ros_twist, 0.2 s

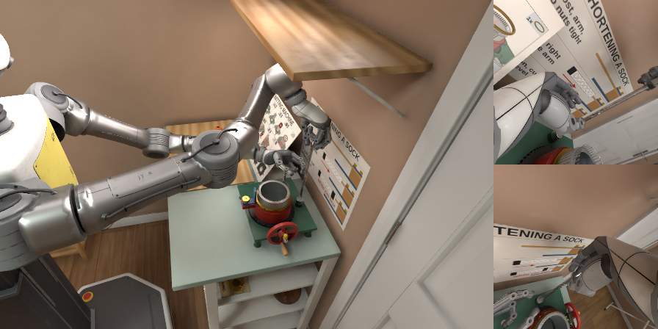R 830 -50 351, 4 -6 -100, 63 -77 8, 15, tips 16 34 134, 26 64 135, 7 66 135, -11 44 62. L 826 3 188, 7 -100 0, -100 -7 5, 30, tips 15 -28 134, 26 -74 136, 7 -74 135, -11 -43 71. Base. Camera 345 -651 898, 30 69 -66, 93 -37 4

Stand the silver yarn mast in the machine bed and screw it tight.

right_twist: {linear: {x: -0.006, y: -0.010, z: 0.002}, angular: {x: 0.00, y: -0.01, z: 1.36}}
right_gripper: {position: 0.017}
right_thumb: {thumb_x: -0.001, thumb_y: -0.008, thumb_z: 0.001}
right_index: {index_x: 0.001, index_y: 0.010, index_z: 0.000}
right_middle: {middle_x: -0.002, middle_y: 0.008, middle_z: 0.002}
right_ring: {ring_x: 0.000, ring_y: 0.000, ring_z: 0.000}
left_twist: {linear: {x: 0.000, y: -0.005, z: 0.000}, angular: {x: 0.00, y: 0.00, z: 0.00}}
left_gripper: {position: 0.029}
left_thumb: {thumb_x: 0.000, thumb_y: 0.000, thumb_z: 0.000}
left_index: {index_x: 0.000, index_y: 0.000, index_z: 0.000}
left_middle: {middle_x: 0.000, middle_y: 0.000, middle_z: 0.000}
left_ring: {ring_x: 0.000, ring_y: 0.000, ring_z: 0.000}
cmd_vel: {linear: {x: 0.000, y: 0.000}, angular: {z: 0.00}}
